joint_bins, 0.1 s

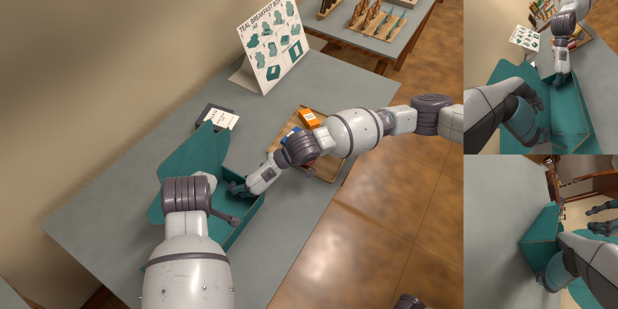R joints 81 33 -74 103 47 -39 -39, 755 75 29, 67 8 -74, -10 99 1, 3, tips 23 52 150, 29 75 154, 6 76 155. L joints 92 64 -62 109 81 -65 -19, 713 293 190, 11 17 -98, -54 83 8, 42, tips 22 -25 153, 30 -88 155, 6 -88 155. Torso joints 444. Base. Camera 375 533 942, 42 -45 -79, -73 -68 1

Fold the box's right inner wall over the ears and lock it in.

128 128 128 128 128 128 128 0 128 128 128 128 128 128 128 128 128 132 120 125 127 123 117 127 74 128 127 128 128 129 128 128 129 128 128 128 128 128
